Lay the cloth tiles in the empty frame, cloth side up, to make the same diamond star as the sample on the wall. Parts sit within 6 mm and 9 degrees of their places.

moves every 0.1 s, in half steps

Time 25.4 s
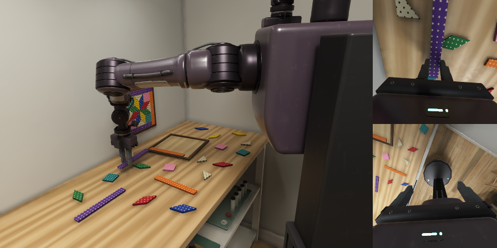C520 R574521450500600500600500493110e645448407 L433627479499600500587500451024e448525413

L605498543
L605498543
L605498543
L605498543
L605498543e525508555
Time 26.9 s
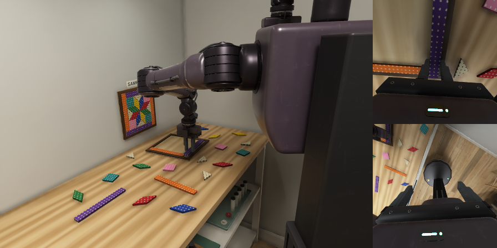C520 R574521450500600500600500493110e644448407 L500629509500600500588500453024e469534447

hold
hold
L501498499
hold
L501498499
L500502500
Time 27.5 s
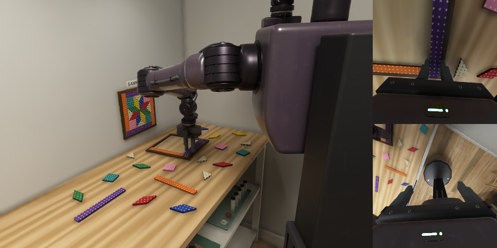C520 R574521450500600500600500493110e644448407 L500629509500600500588500453024e469534447

L501504501
L501508499
L503506497
L503504495
L503500495501500501510
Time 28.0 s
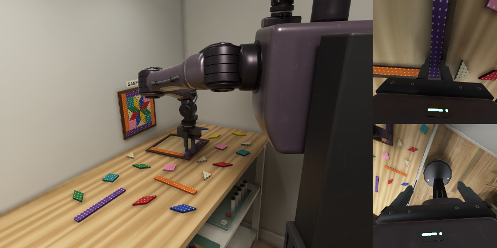C520 R574521450500600500600500493110e645448407 L500631509500600500588500453024e469535447

L503498495501500501505
hold
hold
hold
hold
hold
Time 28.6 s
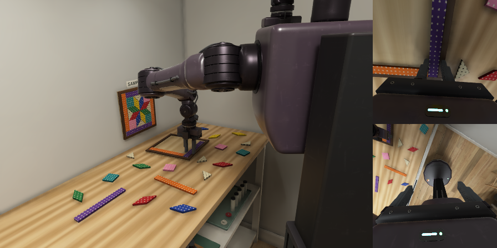C520 R574521450500600500600500493110e645448407 L500631508500600500588500453029e469535447

hold
hold
hold
L499498499
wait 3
L487486479
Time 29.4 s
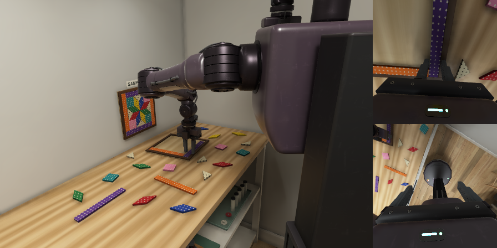C520 R574521450500600500600500493110e645448407 L499632508500600500588500453029e469535447

L467478460499500501506
L444476437499502501500
L429482418500504500500
L421488409500504500500
L420492408500504500500
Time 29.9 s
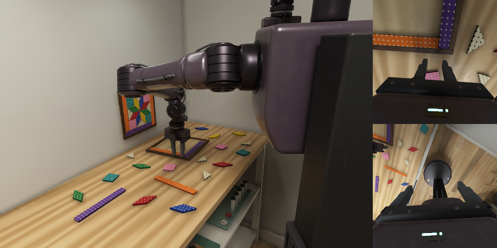C520 R574521449500600500600500493110e644448407 L483627491499600500587501451035e455530429

L421494409499504499500
L423496411499504499500
L421498412500504500500
L420498411
L420498411500502500500
